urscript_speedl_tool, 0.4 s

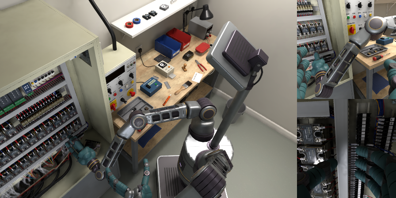R -518 1453 792, -73 -11 68, -8 99 7, 47, tips 0 -39 232, 37 36 234, 0 36 234, -37 36 234. L -80 1266 506, -39 8 92, 92 12 38, 202, tips 0 120 232, 37 -117 234, 0 -117 234, -37 -117 234. Camera 1666, 3 77 64, 100 -3 0

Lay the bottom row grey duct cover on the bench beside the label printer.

speedl(in_tool([-0.002, -0.001, 0.000, 0.00, 0.00, 0.00]), a=5) # right
rq_move(200) # right
set_thumb([0.000, 0.000, 0.000]) # right
set_index([0.000, -0.010, 0.000]) # right
set_middle([0.000, -0.010, 0.000]) # right
set_ring([0.000, -0.010, 0.000]) # right
speedl(in_tool([0.000, 0.000, 0.000, 0.00, 0.00, 0.00]), a=5) # left
rq_move(0) # left
set_thumb([0.000, 0.000, 0.000]) # left
set_index([0.000, 0.000, 0.000]) # left
set_middle([0.000, 0.000, 0.000]) # left
set_ring([0.000, 0.000, 0.000]) # left
